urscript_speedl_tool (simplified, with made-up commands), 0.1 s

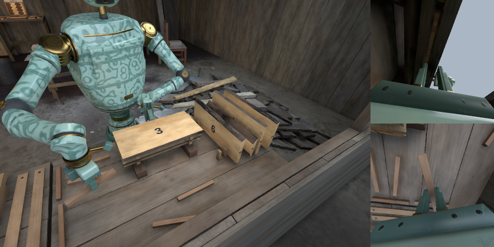R -294 537 345, 1 100 -1, 78 -1 -63, 15. L -152 550 722, 32 1 -95, 2 -100 0, 25. Base. Camera 671, 2 61 79, 100 -3 0

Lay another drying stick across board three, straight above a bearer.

right: speedl(in_tool([0.226, -0.037, -0.056, 0.09, 0.01, -1.16]), a=5)
right: rq_move(255)
left: speedl(in_tool([0.027, 0.120, -0.034, 0.00, -0.26, 0.00]), a=5)
left: rq_move(197)
set_base([0.000, 0.000, 0.00])
